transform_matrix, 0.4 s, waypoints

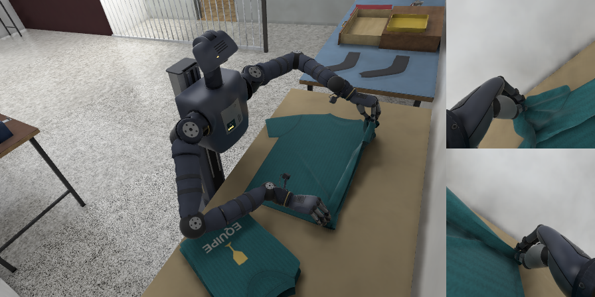R 592 -126 36, 71 9 -70, 69 8 71, 0, tips 14 41 124, 23 53 126, 5 53 126, -13 47 122, -28 49 109. L 589 370 136, 43 0 -90, -90 1 -43, 0, tips 15 -40 125, 22 -52 126, 3 -48 125, -12 -47 122, -27 -49 109. Base. Camera 751 -745 942, -52 54 -66, 79 59 -15
right matrix: -0.120 0.695 0.709 0.592 0.993 0.082 0.087 -0.126 0.002 0.714 -0.700 0.036; gripper: 0.000; thumb: 0.014 0.041 0.124; index: 0.023 0.053 0.126; middle: 0.005 0.053 0.126; ring: -0.013 0.047 0.122; little: -0.028 0.049 0.109
left matrix: -0.014 -0.902 0.431 0.589 -1.000 0.014 -0.004 0.370 -0.002 -0.431 -0.902 0.136; gripper: 0.000; thumb: 0.015 -0.040 0.125; index: 0.022 -0.052 0.126; middle: 0.003 -0.048 0.125; ring: -0.012 -0.047 0.122; little: -0.027 -0.049 0.109
base: 0.000 0.000 0.000

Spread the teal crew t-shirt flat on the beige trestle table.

right matrix: -0.119 0.703 0.701 0.592 0.993 0.082 0.086 -0.126 0.002 0.707 -0.708 0.036; thumb: 0.022 0.083 0.097; index: 0.018 0.025 0.111; middle: 0.005 0.039 0.118; ring: -0.012 0.047 0.122
left matrix: -0.018 -0.902 0.432 0.539 -1.000 0.016 -0.008 0.370 0.001 -0.432 -0.902 0.116; thumb: 0.021 -0.086 0.097; index: 0.018 -0.023 0.111; middle: 0.006 -0.036 0.118; ring: -0.012 -0.048 0.122; little: -0.028 -0.049 0.109
base: 0.000 0.000 -0.001
